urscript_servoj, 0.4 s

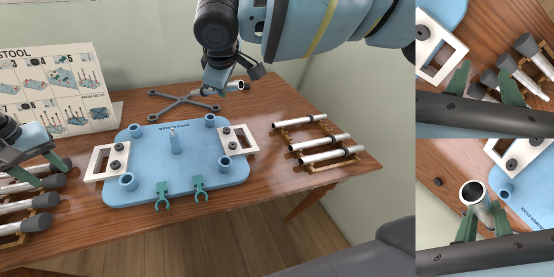R joints 151 26 -105 94 81 -88 16, 625 -162 209, 43 -26 -87, -65 57 -49, 24. L joints 130 56 -89 106 -86 93 -102, 518 298 110, -1 0 -100, -48 88 0, 45. Torso joints 250. Base. Camera 237 -19 449, 65 -16 -74, -24 -97 0
servoj([2.6286, 0.4573, -1.8360, 1.6472, 1.4206, -1.5345, 0.2833]) # right
rq_move(199) # right
servoj([2.2693, 0.9855, -1.5589, 1.8489, -1.5082, 1.6279, -1.7765]) # left
rq_move(151) # left
set_torso([0.250])
set_base([0.000, 0.000, 0.0000])

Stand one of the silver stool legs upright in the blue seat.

servoj([2.6173, 0.3324, -1.8215, 1.5840, 1.3788, -1.3839, -0.3127]) # right
rq_move(254) # right
set_base([0.000, 0.000, 0.0001])
